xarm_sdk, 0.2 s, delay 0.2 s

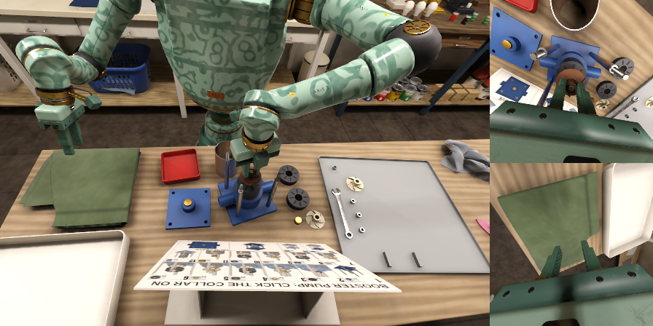R 445 -315 172, 34 -2 -94, 91 25 33, 38. L 424 156 157, -1 0 -100, -49 87 1, 21. Base. Camera 770 148 660, -59 -2 -81, -14 99 8
right.set_servo_cartesian([445.4, -315.4, 171.6, 160.9, 6.0, 103.0])
right.set_gripper_position(294)
left.set_servo_cartesian([424.4, 156.4, 157.3, 179.7, -0.2, -150.4])
left.set_gripper_position(163)
base.move(0.0, 0.0, 0.0)

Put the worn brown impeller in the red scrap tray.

right.set_servo_cartesian([445.3, -315.4, 171.7, 160.9, 6.0, 103.0])
left.set_servo_cartesian([417.5, 129.7, 225.2, 179.6, -0.3, -150.4])
left.set_gripper_position(3)
